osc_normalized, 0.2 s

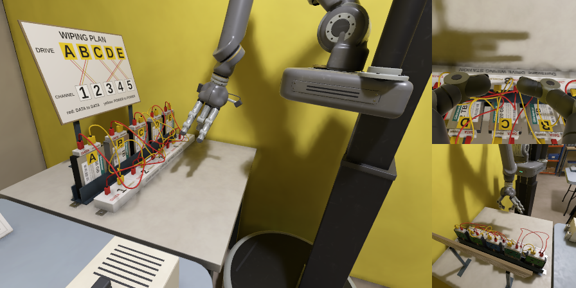R 426 149 191, 25 9 -97, -34 94 0, 29, tips 0 -28 158, 30 125 157, 0 25 160, -30 124 158. Base. Camera -53 755 454, 52 -76 -39, -80 -59 8

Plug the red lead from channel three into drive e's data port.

[-0.027, 0.022, -0.035, -0.002, -0.024, -0.001, 0.61, 0.000, 0.000, 0.000, 0.000, 0.000, 0.000, 0.000, 0.000, 0.000, 0.000, 0.000, 0.000, 0.000, 0.000, 0.000]
